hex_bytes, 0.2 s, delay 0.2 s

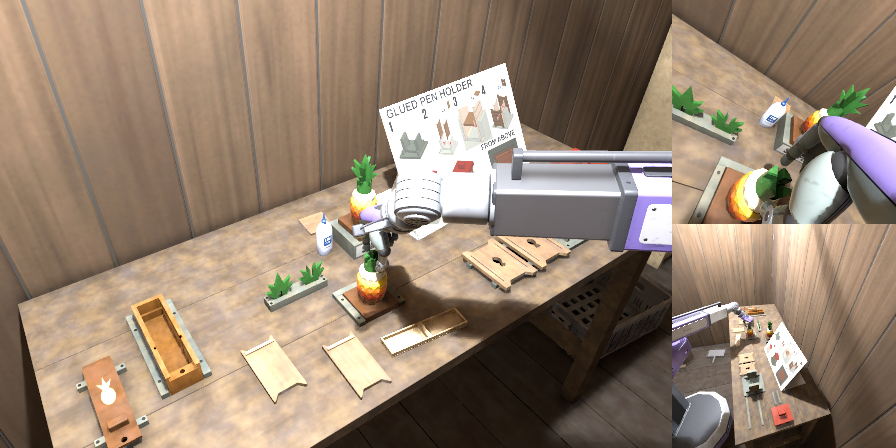R 65 634 717, -1 100 0, -33 0 94, 24, tips 15 18 122, 16 77 123, 6 36 87, -9 31 78, -18 32 69. Base. Camera 756, 0 62 79, 100 1 0

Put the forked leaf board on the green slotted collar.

84284F71281284F7BAE3B8078538008067D7800800800800800800800800800800800800800
